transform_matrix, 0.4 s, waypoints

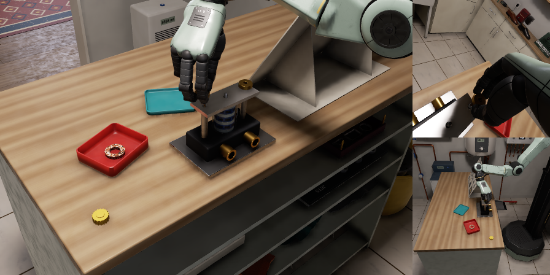R 633 89 168, 0 0 -100, -19 98 0, 20, tips 19 36 148, 31 74 150, 8 76 150, -13 51 67. Camera 208 685 628, 45 -64 -62, -81 -58 2
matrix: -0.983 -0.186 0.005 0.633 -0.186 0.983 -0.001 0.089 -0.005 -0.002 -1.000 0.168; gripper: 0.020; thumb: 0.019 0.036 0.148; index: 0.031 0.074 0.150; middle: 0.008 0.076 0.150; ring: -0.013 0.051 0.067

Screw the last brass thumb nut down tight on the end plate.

matrix: -0.973 -0.231 -0.001 0.632 -0.231 0.973 -0.007 0.081 0.002 -0.006 -1.000 0.169; gripper: 0.005; thumb: 0.022 0.049 0.145; index: 0.030 0.068 0.148; middle: 0.007 0.069 0.147; ring: -0.013 0.051 0.068
